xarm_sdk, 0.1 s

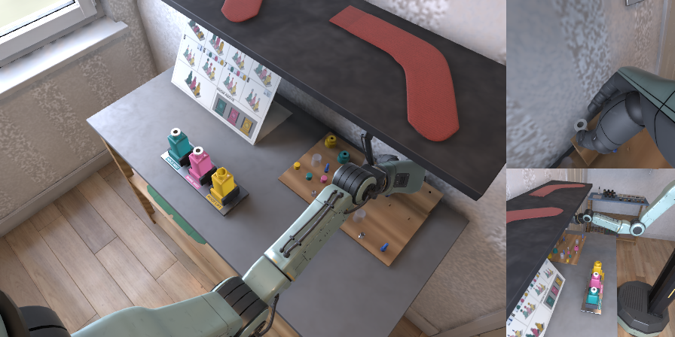R 829 135 139, 57 49 -66, 67 -74 3, 23, tips 20 27 149, 20 85 150, 8 53 90, -13 49 80. Base. Camera 237 -91 888, 30 46 -83, 83 -56 -1
arm.set_servo_cartesian([828.5, 135.0, 139.3, 177.2, -48.5, 44.4])
arm.set_gripper_position(171)
arm.move_thumb(20.0, 26.7, 148.6)
arm.move_index(19.8, 85.4, 150.4)
arm.move_middle(8.2, 52.5, 89.5)
arm.move_ring(-13.3, 48.7, 79.5)
base.move(0.0, 0.0, 0.0)

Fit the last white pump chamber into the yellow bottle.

arm.set_servo_cartesian([830.0, 133.9, 138.9, 177.0, -48.5, 44.3])
arm.set_gripper_position(170)
arm.move_thumb(19.9, 26.8, 148.6)
arm.move_index(20.3, 84.9, 150.4)
arm.move_middle(7.4, 52.7, 89.4)
arm.move_ring(-13.3, 48.6, 79.6)
